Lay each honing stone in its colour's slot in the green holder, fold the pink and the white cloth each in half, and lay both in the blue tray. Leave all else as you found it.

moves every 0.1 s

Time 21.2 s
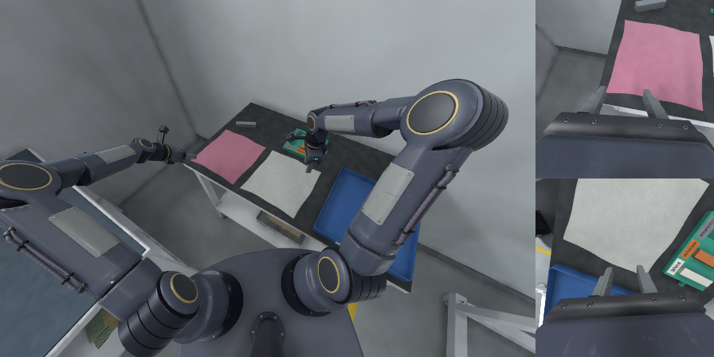C556 R541648363500600500501500600042e568544305 L409657389529574560590500457067e390571285

B516527442
B519531433
B520533427
B520534425
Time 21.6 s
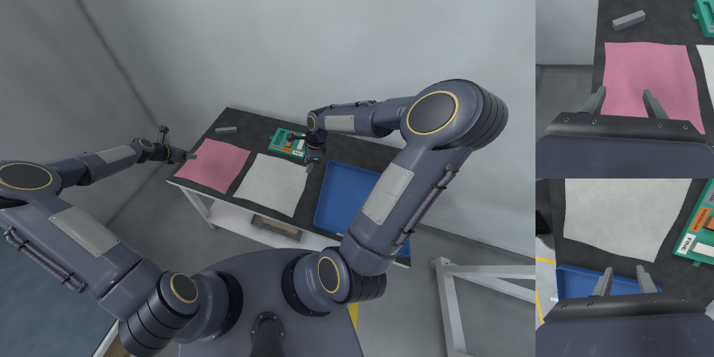C556 R541648363500600500501500600042e568544306 L409658389529574560590500457067e390571284

R501499498 B521535423
B520534426
B519532430
B516529439
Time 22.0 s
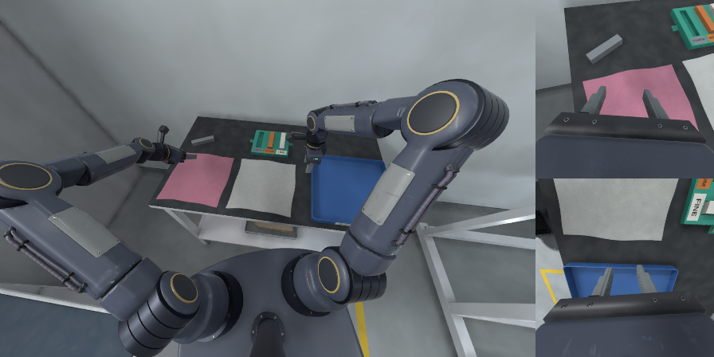C556 R541648363500600500501500600042e568544305 L409657389529574560590500457067e390571284

L502498499 B514525445
B511520457
B508515468
B505508483
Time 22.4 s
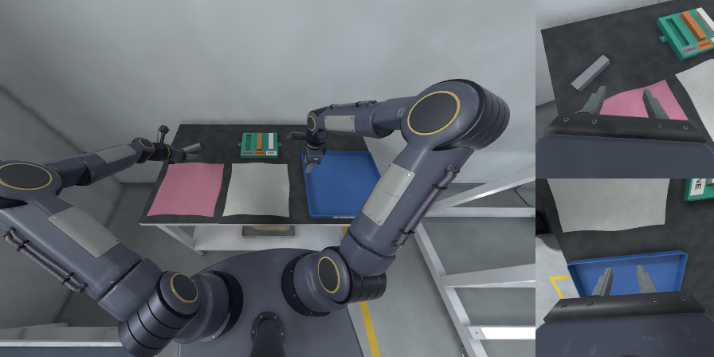C556 R541648363500600500501500600042e568544304 L409658389529574560590500457067e390571286

hold
hold
hold
hold
hold
